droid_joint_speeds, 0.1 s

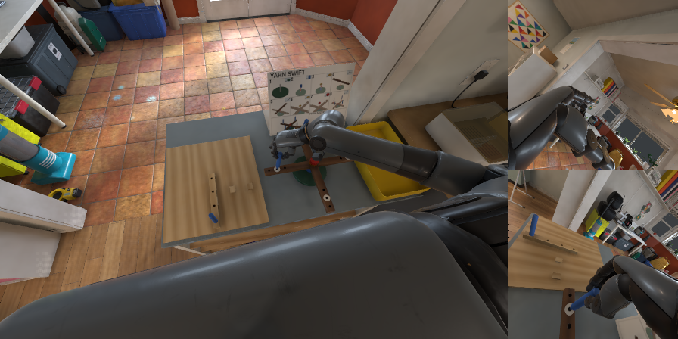R joints 8 68 -36 122 69 -41 -18, 459 -200 188, 2 5 -100, 53 85 5, 8, tips 17 35 123, 25 58 124, 6 59 124, -14 43 57. L joints -14 61 69 133 -138 64 -71, 437 460 772, 99 -13 1, -13 -96 -24, 96, tips 17 13 122, 29 -106 123, 6 -107 125, -18 -107 121. Torso joints 841. Base. Head -13 62. Camera 113 -15 777, 46 -11 -88, -23 -97 0

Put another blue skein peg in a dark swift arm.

[-0.01, -0.03, -0.03, -0.04, -0.03, 0.02, -0.02, 1.00, 0.000, 0.000, 0.000, 0.000, 0.000, 0.000, 0.000, 0.000, 0.000, 0.000, 0.000, 0.000, 0.00, 0.00, 0.00, 0.00, 0.00, 0.00, 0.00, 0.00, 0.000, 0.000, 0.000, 0.000, 0.000, 0.000, 0.000, 0.000, 0.000, 0.000, 0.000, 0.000, 0.000, 0.000, 0.000, 0.00, 0.00, 0.00]
